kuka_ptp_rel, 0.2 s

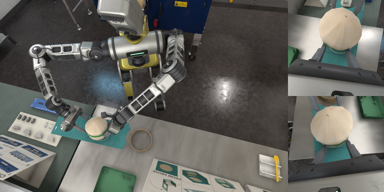R joints 15 101 -29 113 -53 42 -79, 410 -345 866, 41 51 -75, 91 -28 30, 62. L joints 110 -11 -125 72 -28 26 -65, 449 -224 863, 5 -66 -75, -92 27 -29, 63. Torso joints 302. Base. Camera 734 13 1711, -48 -1 -88, 13 99 -8

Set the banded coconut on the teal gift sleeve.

R: PTP_REL {A1 -0.16, A2 -0.07, A3 -0.36, A4 0.18, A5 -0.16, A6 -0.50, A7 -0.12}
R: GRIP(60.2)
L: PTP_REL {A1 -0.09, A2 0.05, A3 -0.13, A4 0.28, A5 -0.08, A6 -0.32, A7 0.03}
L: GRIP(60.0)
